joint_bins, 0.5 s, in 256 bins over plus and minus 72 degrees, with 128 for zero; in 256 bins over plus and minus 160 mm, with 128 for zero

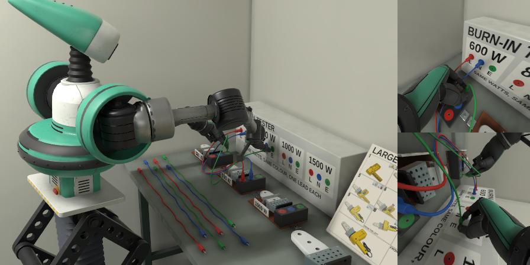R joints 98 16 -129 61 20 1 27, 714 -31 921, 78 -7 -62, 8 100 -2, 2, tips 14 35 124, 16 58 126, 6 44 67, -10 41 60, -21 40 54. L joints 36 12 -20 79 1 -59 81, 681 166 893, 43 -46 -78, -69 -72 4, 1, tips 14 -35 124, 16 -58 126, 7 -44 68, -10 -42 60, -21 -40 54. Torso joints 293. Base. Camera -411 -1151 1559, 55 76 -34, 81 -59 -2

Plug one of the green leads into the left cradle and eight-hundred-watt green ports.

128 128 128 128 128 128 128 0 128 128 128 128 128 128 128 128 128 128 128 128 128 128 128 127 128 128 127 127 130 128 0 128 128 128 128 128 128 128 128 128 128 128 128 128 128 128 128 128 128 128
